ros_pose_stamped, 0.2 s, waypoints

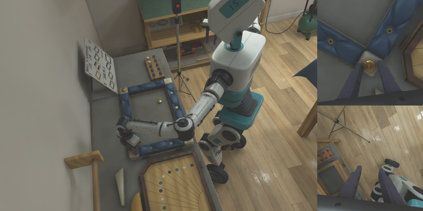R 332 -307 178, 0 0 -100, -98 -19 -1, 44. L 339 652 62, 0 0 -100, -100 8 0, 40. Base. Camera -253 1059 1242, 42 -49 -76, -83 -55 -10
right_pose: {position: {x: 0.3319, y: -0.3068, z: 0.1777}, orientation: {x: -0.771, y: 0.636, z: -0.001, w: 0.003}}
right_gripper: {position: 0.0440}
left_pose: {position: {x: 0.3394, y: 0.6518, z: 0.0615}, orientation: {x: -0.678, y: 0.735, z: 0.000, w: 0.002}}
left_gripper: {position: 0.0399}
base: {forward: 0.0000, left: 0.0000, turn_left: 0.000}

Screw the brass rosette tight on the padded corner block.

right_pose: {position: {x: 0.3318, y: -0.3069, z: 0.1777}, orientation: {x: -0.771, y: 0.636, z: -0.001, w: 0.003}}
left_pose: {position: {x: 0.3394, y: 0.6518, z: 0.0615}, orientation: {x: -0.831, y: 0.557, z: 0.001, w: 0.002}}
